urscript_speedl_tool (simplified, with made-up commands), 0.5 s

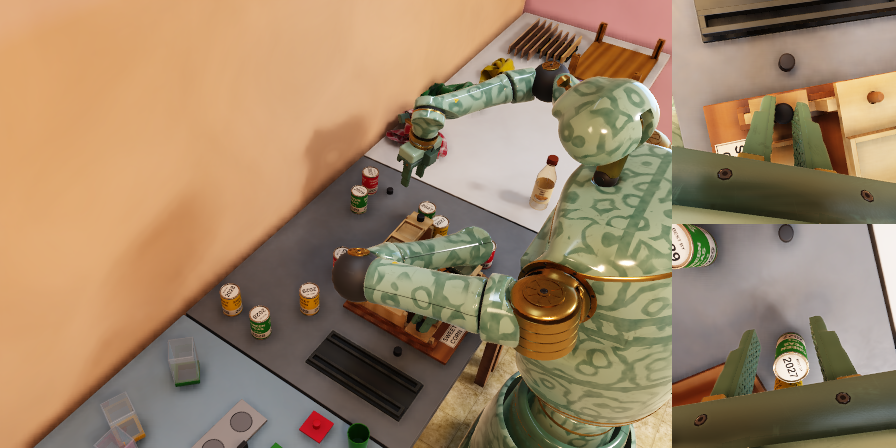R 215 1020 1231, -8 99 8, 73 0 68, 46. L 202 1076 808, -41 88 -25, -53 0 85, 17. Base. Camera 1142, 1 70 72, 100 -2 0

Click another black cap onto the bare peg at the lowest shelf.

right: speedl(in_tool([0.000, 0.000, 0.000, 0.00, 0.00, 0.00]), a=5)
right: rq_move(149)
left: speedl(in_tool([-0.010, 0.000, 0.031, 0.00, 0.00, 0.00]), a=5)
left: rq_move(255)
set_base([0.000, 0.000, 0.000])
